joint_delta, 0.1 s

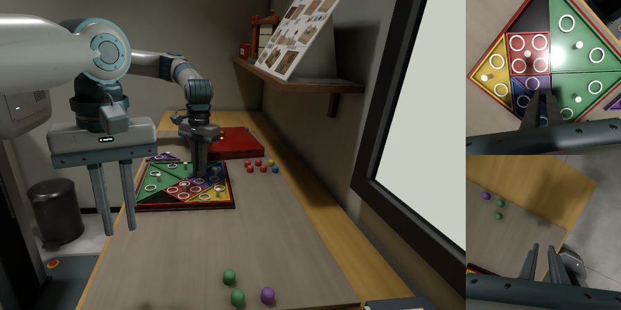R joints 102 76 -97 121 -85 93 -64, 469 -439 970, 0 0 -100, -95 -32 0, 22. L joints 84 12 -93 90 -96 85 130, 594 -28 847, 0 0 -100, -78 63 0, 13. Torso joints 673. Base. Camera 598 -801 1247, 12 91 -40, 99 -12 4

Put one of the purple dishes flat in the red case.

L499501500501500500500515 B500500500
